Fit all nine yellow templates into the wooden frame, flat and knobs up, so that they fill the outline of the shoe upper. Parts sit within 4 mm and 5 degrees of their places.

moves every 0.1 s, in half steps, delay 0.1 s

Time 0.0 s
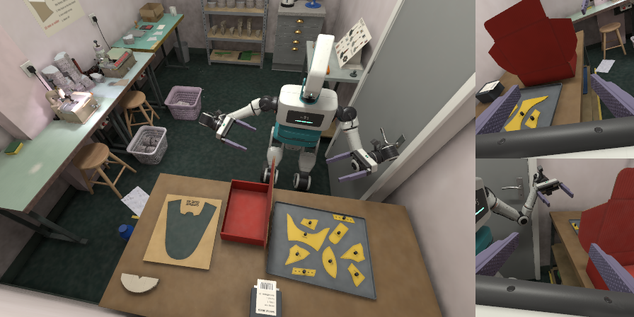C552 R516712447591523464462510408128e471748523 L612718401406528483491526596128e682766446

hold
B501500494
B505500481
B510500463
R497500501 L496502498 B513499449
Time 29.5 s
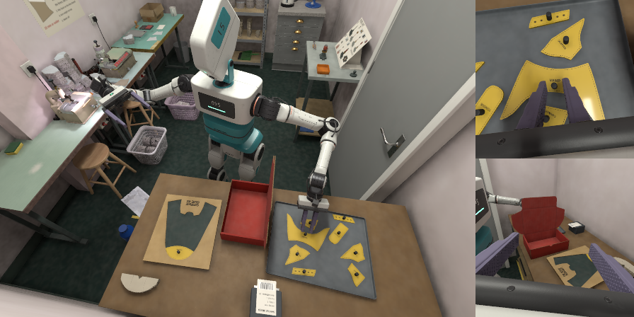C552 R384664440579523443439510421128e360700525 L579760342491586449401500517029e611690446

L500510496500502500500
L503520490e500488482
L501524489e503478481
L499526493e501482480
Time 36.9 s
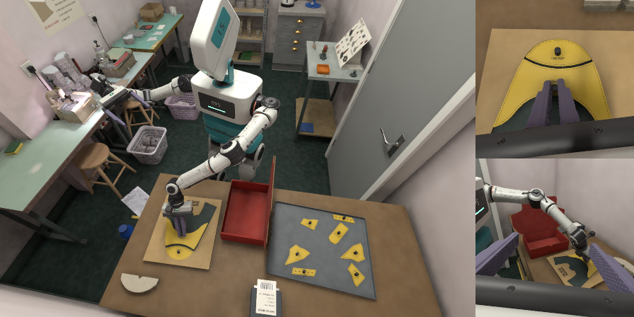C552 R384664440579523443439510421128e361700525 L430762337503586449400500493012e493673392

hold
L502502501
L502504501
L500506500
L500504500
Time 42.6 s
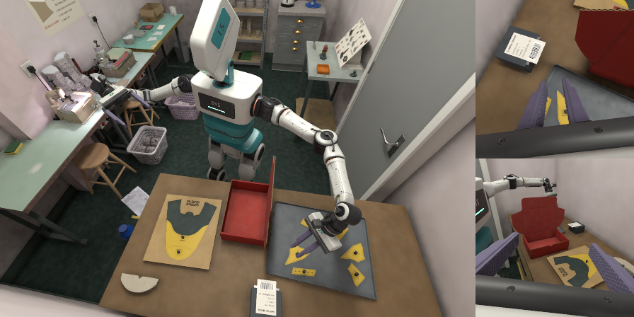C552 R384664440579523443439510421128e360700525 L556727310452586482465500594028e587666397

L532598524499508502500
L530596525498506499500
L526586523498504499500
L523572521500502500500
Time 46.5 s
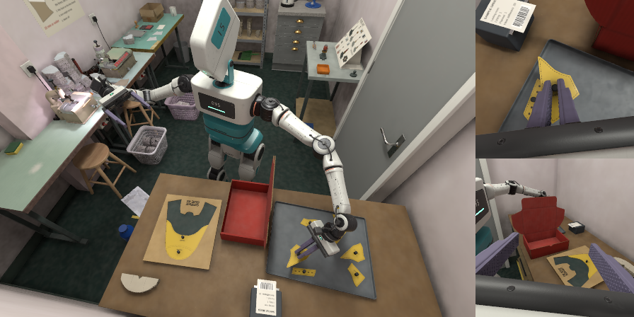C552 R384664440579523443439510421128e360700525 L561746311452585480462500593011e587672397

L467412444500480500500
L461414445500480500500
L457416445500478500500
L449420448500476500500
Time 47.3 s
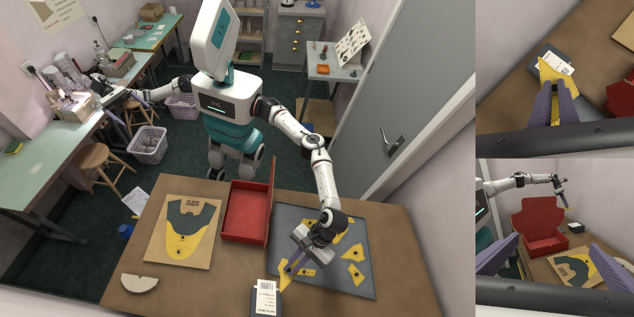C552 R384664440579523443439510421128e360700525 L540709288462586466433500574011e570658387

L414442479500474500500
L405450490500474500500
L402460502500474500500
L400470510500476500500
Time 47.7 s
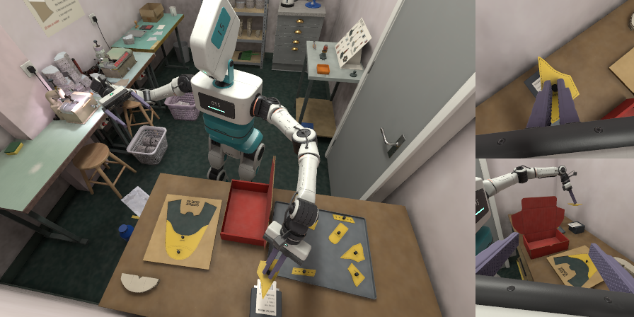C552 R384664440579523443439510421128e360700525 L517696285471586458418500557011e559647385

L397480520500476500500
L396490529500476500500
L399498537500478500500
L403508541501478503500
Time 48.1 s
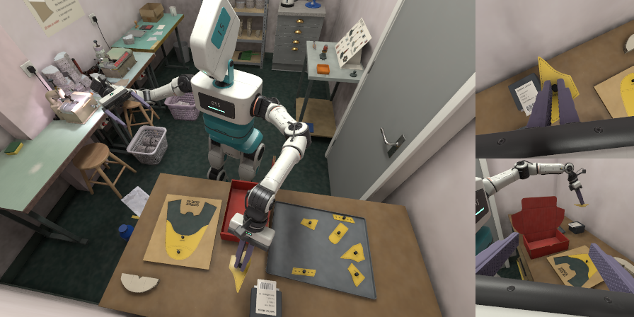C552 R384664440579523443439510421128e360700525 L497693290478586454410501544011e553642385

L405516547501480503500e461488497
L409524551500482500500
L412530555500482500500
L415536557502484501500
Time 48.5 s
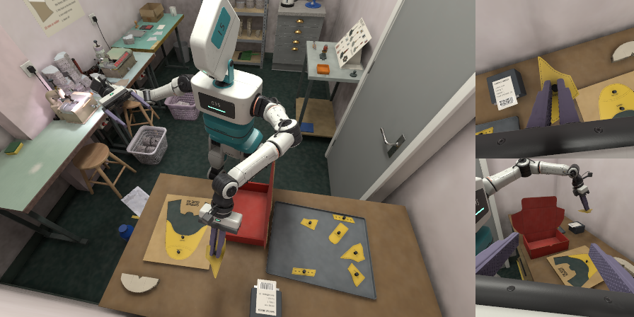C552 R384664440579523443439510421128e360700525 L474698303486586451404500528011e540637385

L419540559502484501500e447504497
L422546561502486501500e447510497
L424550562500488500500
L430554563500488500500
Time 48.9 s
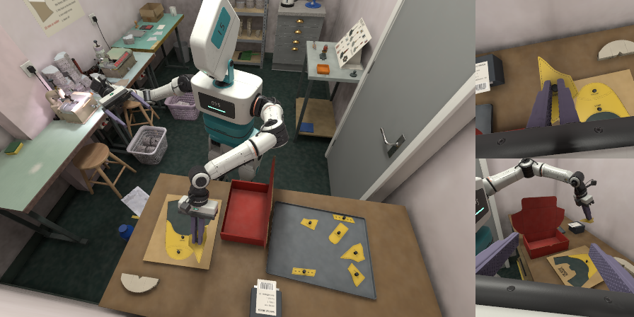C552 R384664440579523443439510421128e360700525 L457708316491586450402500518011e528638385

L432556564500490500500
L435560563500492500500
L439564563500492500500
L442564562499494502500
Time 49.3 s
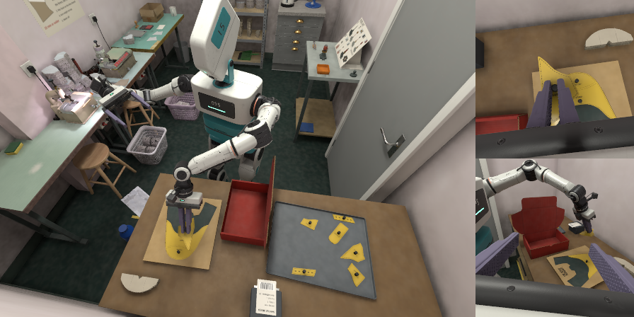C552 R384664440579523443439510421128e360700525 L444720328495586449401501511011e517641386

L443566565499496502500
L444568563
L445570561
L447572562
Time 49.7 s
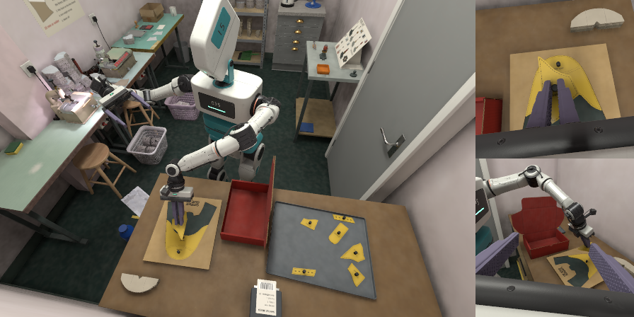C552 R384664440579523443439510421128e360700525 L430737344496586449400500508011e501649390

L448572563500502500500
L447570562500506500500e450554521
L447568560499508502500e459566517
L458556550499508502500e467560514
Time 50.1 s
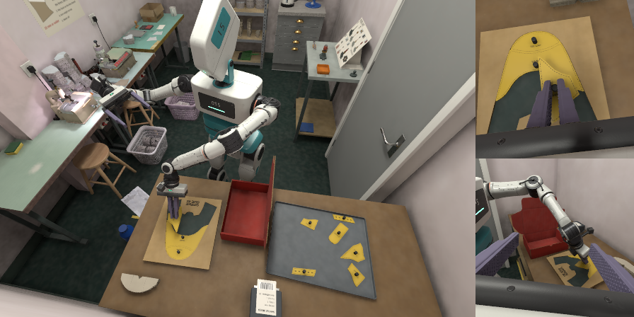C552 R384664440579523443439510421128e360700525 L420751357495586449401500511011e491657394

L468540535499508502500e476544512
L481530519e486530509
L494528506e495526502
L500522500e504526497
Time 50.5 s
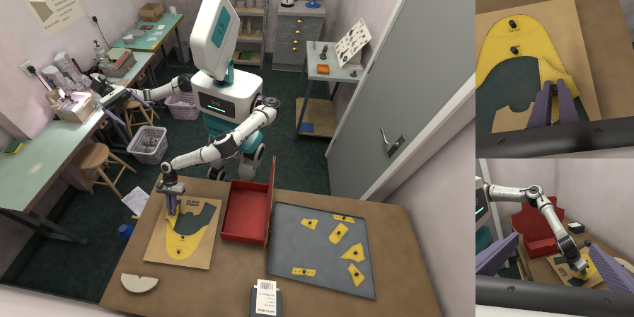C552 R384664440579523443439510421128e361700526 L414760363492585448401500515011e486668397

L501512498e502522496
hold
hold
hold
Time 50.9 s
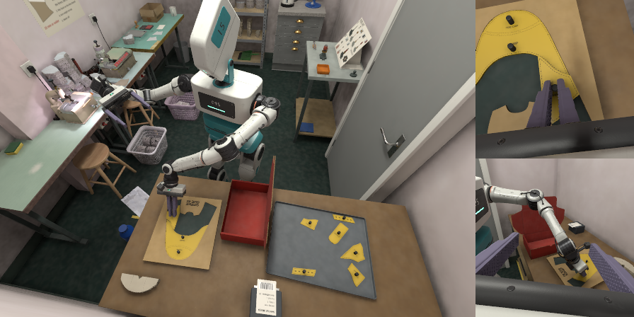C552 R384664440579523442439510421128e361700526 L414762363492585449401500515011e487672397

hold
L500502500
hold
L502504501
L502506501
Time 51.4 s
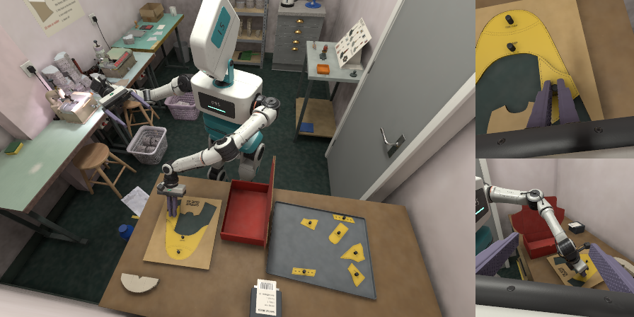C552 R384664440579523443439510421128e361700525 L414763363492585449401500515011e487672397

L500506500
L498506499
hold
L499504497
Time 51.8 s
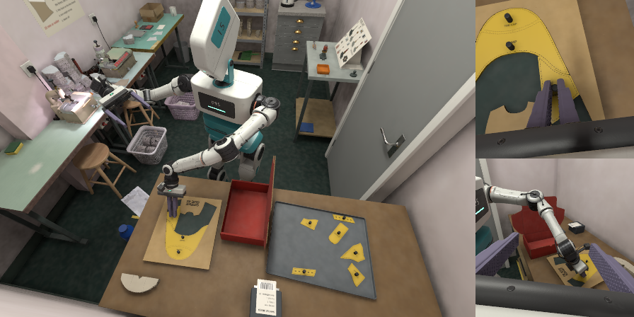C552 R384664440579523443439510421128e361700525 L414764363492585449401500515011e487673397

hold
L500500500
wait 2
L500500500498500499512
hold
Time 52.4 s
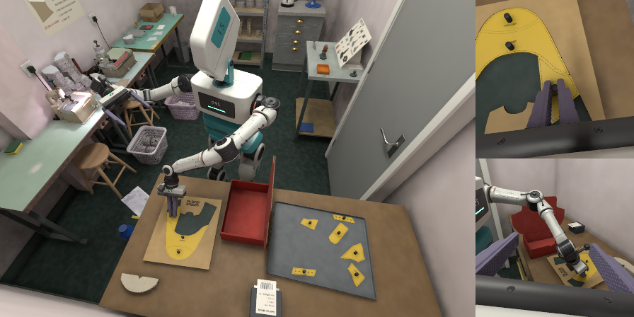C552 R384664440579523443439510421128e361700525 L414764363492585449401500515011e486673397

hold
hold
hold
hold
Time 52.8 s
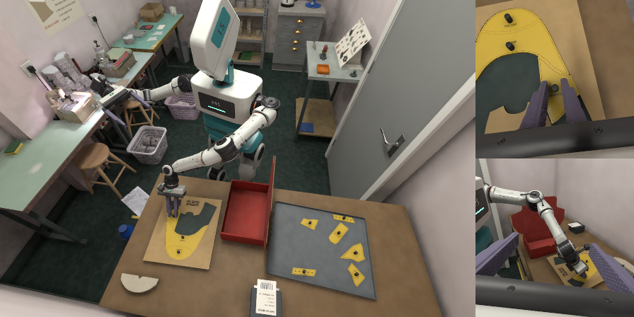C552 R384664440579523443439510421128e361700525 L414764363492585448401500515023e486673397

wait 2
L500482500
L503464499500498500505
L515454490500494500500
L529448479502488501500
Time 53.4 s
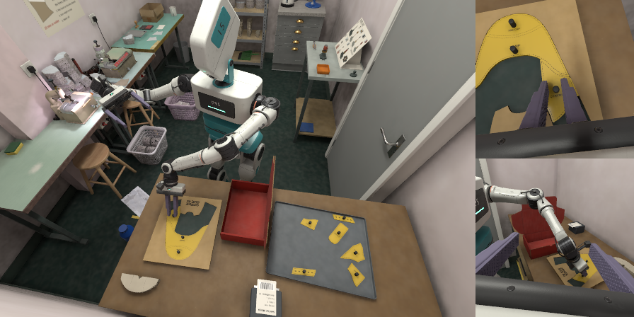C552 R384664440579523443439510421128e361700525 L414759363493585448401500514026e487671396

L544436469502484501500
L554426463501482498500
L557422460501480498500
L558422459500482500500
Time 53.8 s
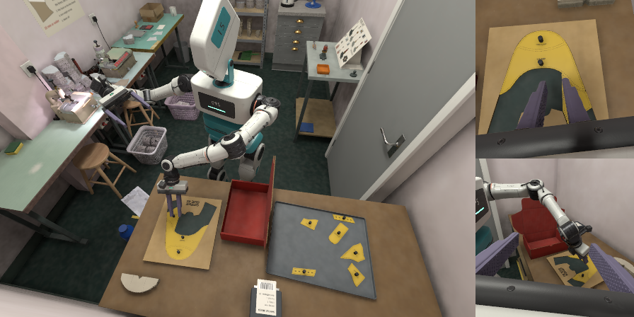C552 R384664440579523443439510421128e361700525 L424744355499585448400500502028e494661391

L562424456500484500500
L565426455501484498500
L565428455499486497500
L565430455499490497500e551458493
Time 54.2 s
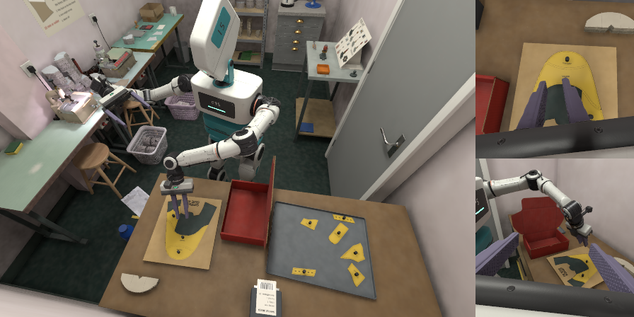C552 R384664440579523443439510421128e361700525 L438727346505585448401500489028e506651387

L568434453500492500500e556460493
L569436451500492500500
L571438452
L573440453
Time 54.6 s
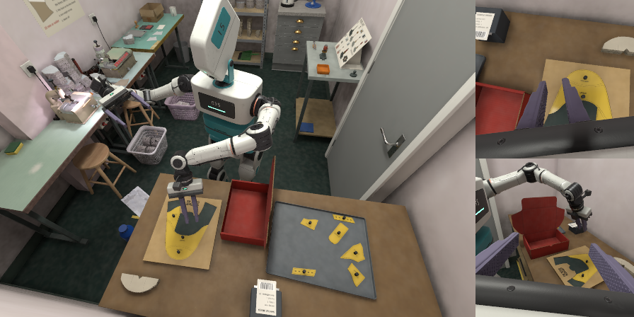C552 R384664440579523443439510421128e360700525 L453713335508585448401500483028e518643385

L576444455
L579446454500502500500
L581450455500504500500
L583454454501508498500
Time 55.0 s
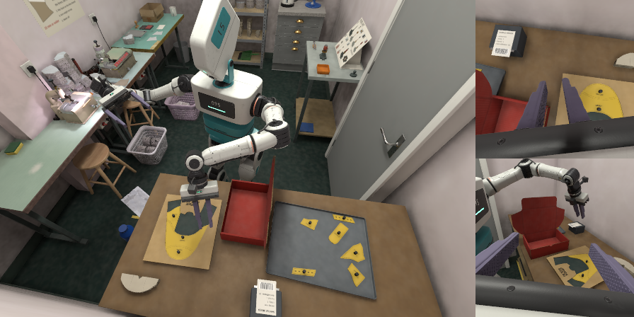C552 R384664440579523443439510421128e361700525 L473699323507585448401499485028e538638385

L585458455501510498500
L587460456500512500500
L590466459500514500500e576502515
L593470461498516499500e574504519
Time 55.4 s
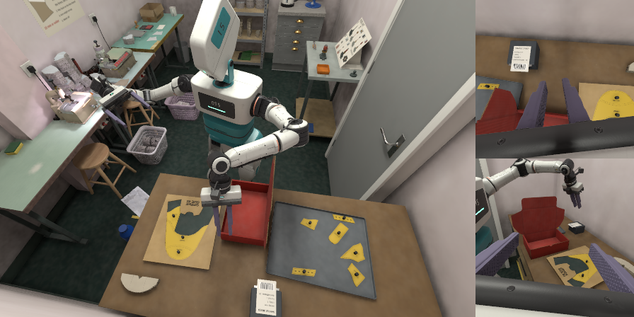C552 R384664440579523443439510421128e361700525 L492690314502586448400500495028e555638387

L596476465498518499500e574512519
L598482466500520500500e571520520
L598488469500522500500e567524522
L601496472501522498500
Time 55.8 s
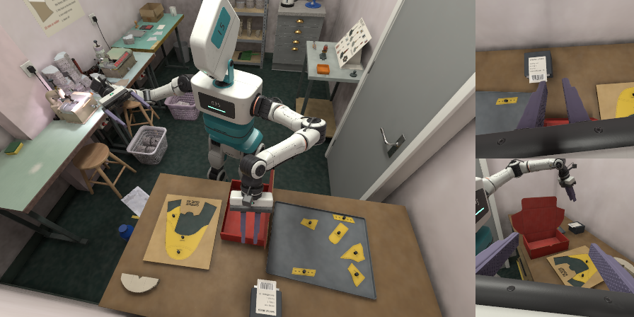C552 R384664440579523443439510421128e361700525 L511686307495585448400499508028e567641390

L602502475501522498500
L601508477500522500500
L601516481500522500500
L601524486500520500500
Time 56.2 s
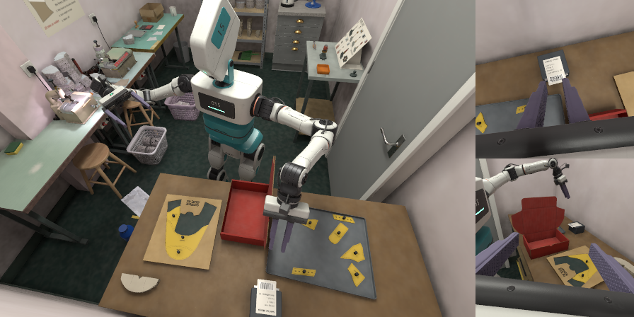C552 R384664440579523443439510421128e360700525 L533687301487586450403500525028e580648395

L597532488500518500500
L596540490498518499500
L594546493499514497500
L592550497501512498500
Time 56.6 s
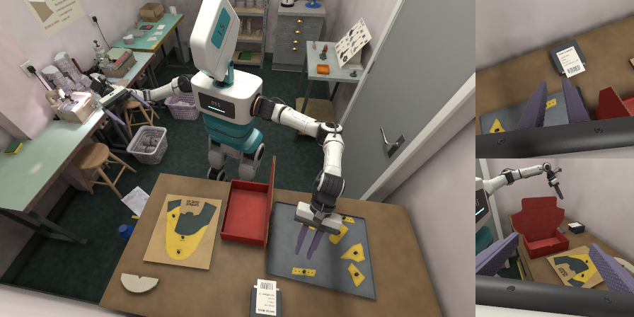C552 R384664440579523443439510421128e360700525 L555695299480586452408500539028e589655400

L589554500500508500500
L588560501500506500500
L584564504
L583568506
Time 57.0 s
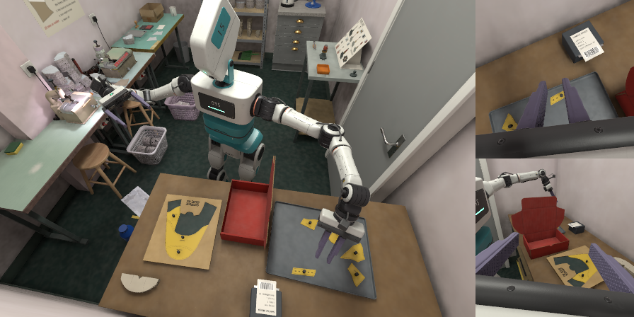C552 R384664440579523443439510421128e360700525 L577709299477586454410499544028e594662404

L579570508
L578570512498496499500
L576570515498492499500
L576572520500490500500
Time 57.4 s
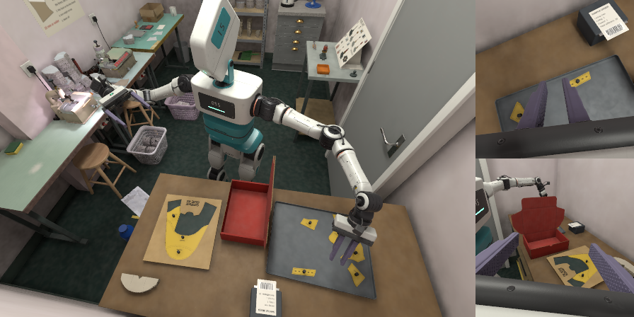C552 R384664440579523443439510421128e360700525 L592723301478586453410500543028e596665406

L574572523500488500500
L574572526500486500500
L574570531500484500500
L572570534500482500500
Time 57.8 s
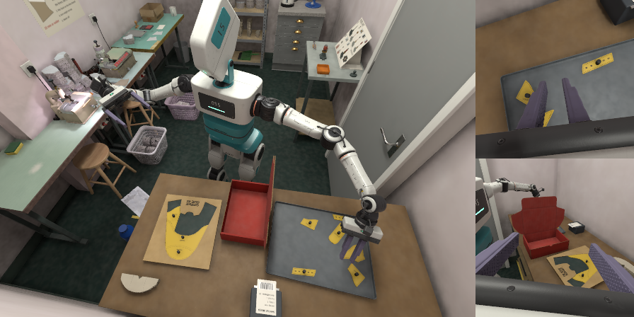C552 R384664440579523443439510421128e360700525 L609739306482586451406500534028e598669409

L572566539500480500500
L573562541498478499500
L562552540498480499500
L552542539501482498500
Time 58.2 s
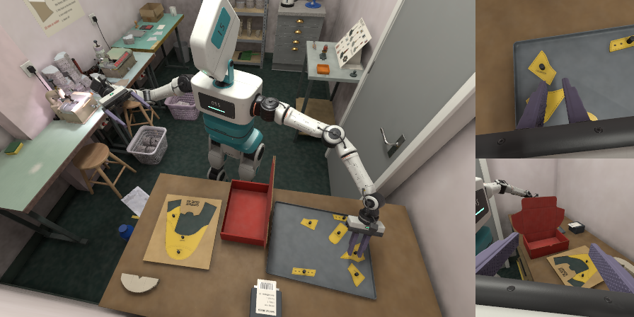C552 R384664440579523443439510421128e360700525 L625754314490585449402500519028e601672413

L539530530501484498500
L527520521500488500500
L514510512
hold
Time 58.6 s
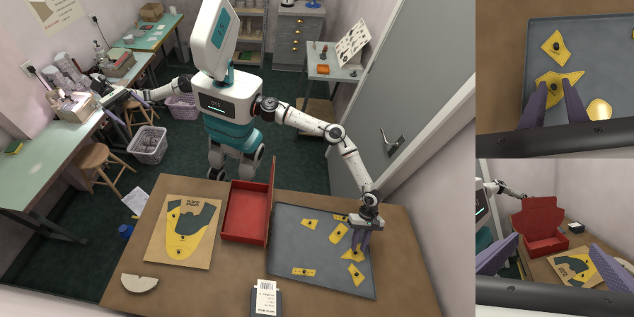C552 R384664440579523443439510421128e360700525 L633759320495585448400500509028e603672416

hold
hold
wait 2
L499500497
hold
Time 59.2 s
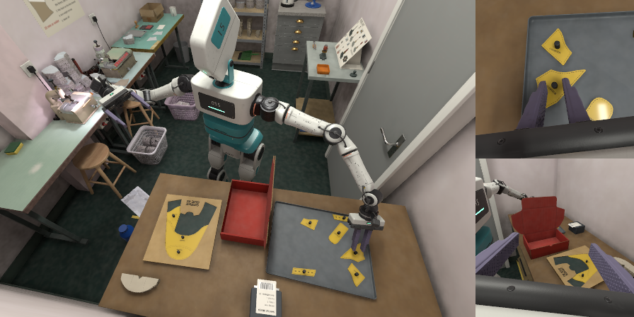C552 R384664440579523443439510421128e360700525 L633759320496585448400500509028e603672416

hold
hold
L501510494
L500520487
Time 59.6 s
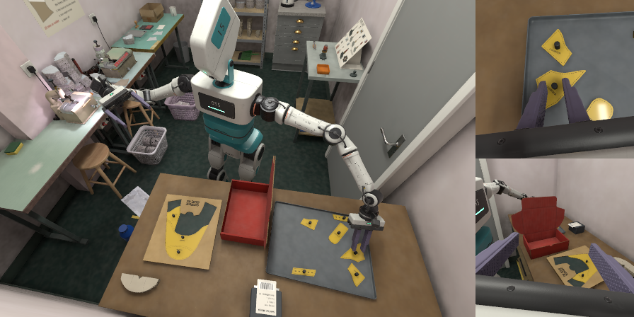C552 R384664440579523443439510421128e360700525 L633760320495585448400500509028e602673415

L499526488
L501526494
L502520496
L500514496
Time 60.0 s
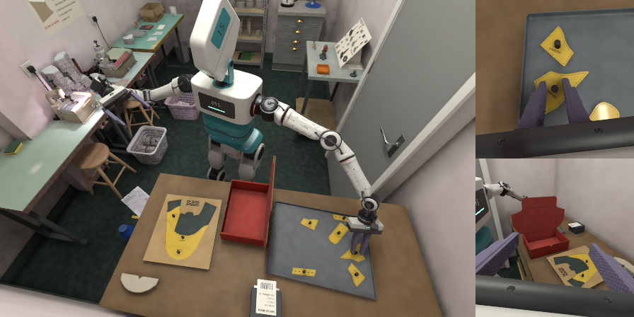C552 R384664440579523443439510421128e360700525 L633765318495585448400500509028e599675410

hold
hold
L500500500
L500502500500500500472
hold
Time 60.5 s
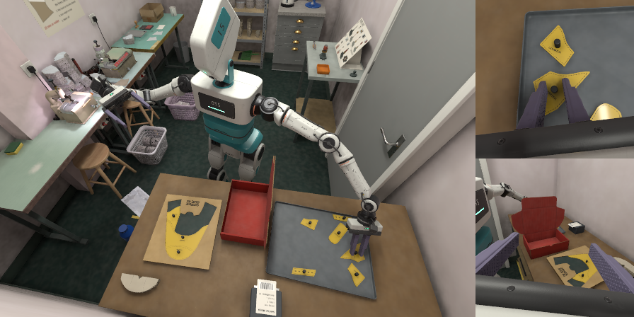C552 R384664440579523443439510421128e360700525 L633766317495585448400500509028e598677409

hold
hold
hold
hold
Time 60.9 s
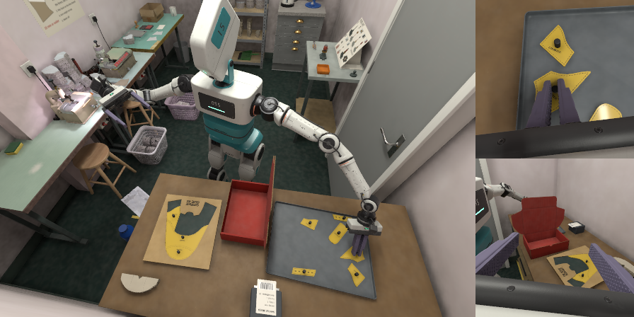C552 R384664440579523443439510421128e360700525 L633767317495585448400500509011e598677409

L502496501
L502486501
L500474500
L498464499
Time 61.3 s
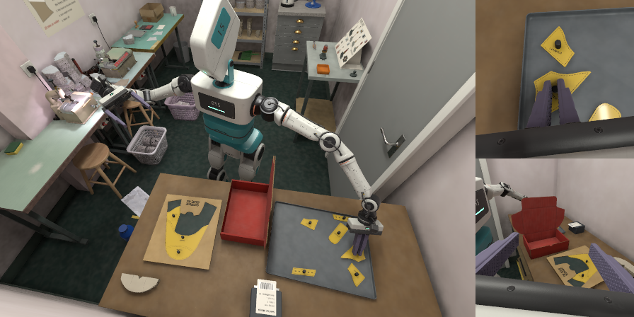C552 R384664440579523443439510421128e360700525 L633764317496585448400500509011e599675410

L500462500
L500476500
hold
hold
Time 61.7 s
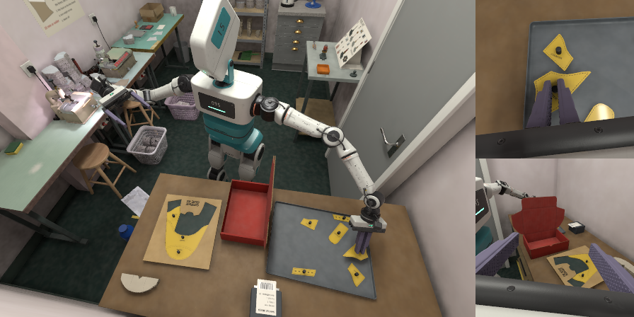C552 R384664440579523443439510421128e360700525 L633758317495585448400500509011e601673413

hold
L482486483500506500500
L462468466500512500500
L445454455503512499500
L433446451503512499500
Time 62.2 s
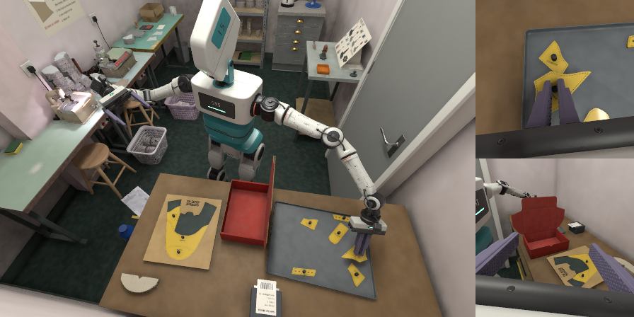C552 R384664440579523443439510421128e360700525 L629755314493585448401500513011e600673411

L428440453
Re500498500 L428436457500504500500e490476488
L426432461500500500500
L425432467502494501500
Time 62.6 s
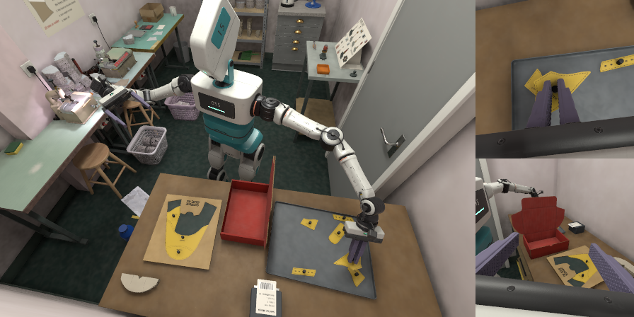C552 R384664440579523443439510421128e360700525 L613742304491586450402500519011e597669407

L424434473502490501500
L423432475500488500500
L421432478500484500500
L421434483500480500500
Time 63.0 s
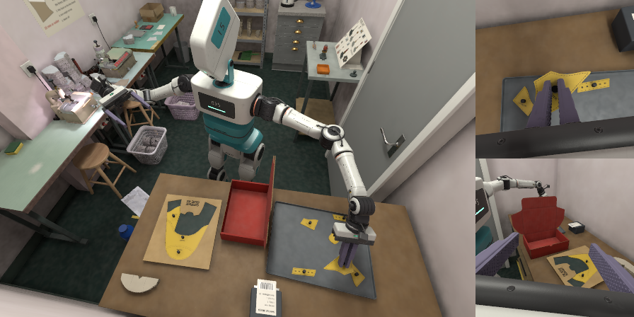C552 R384664440579523443439510421128e361700525 L594725297495586450401500511011e595664405

L422436485500478500500
L418436488500478500500
L416438492500476500500
L415440493501474503500e459458471
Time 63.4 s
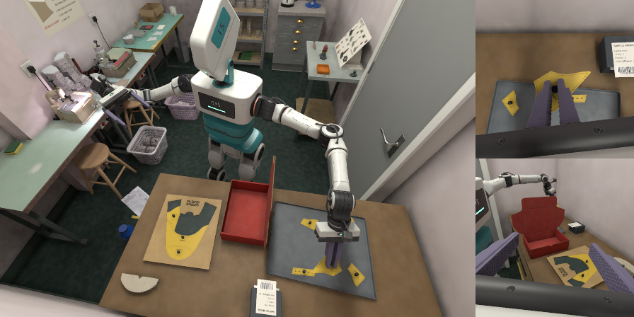C552 R384664440579523443439510421128e361700525 L576710294503586450400501494011e589658400

L414444495501474503500
L412446499500472500500
L410452504500472500500
L408456507500472500500
